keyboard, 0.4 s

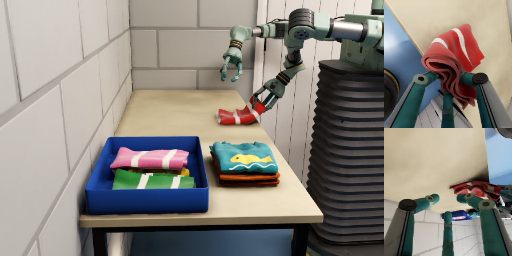R 170 357 1852, -26 82 -52, 55 -32 -78, 40, tips 0 -28 147, 24 14 147, -24 14 147. L 289 454 1649, -62 79 -6, -78 -62 -7, 11, tips 0 16 147, 10 -6 147, -10 -6 146. Base. Camera 506, 0 31 95, 100 -1 0

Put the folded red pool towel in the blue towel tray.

L> a16 r37 s1 l1 x11
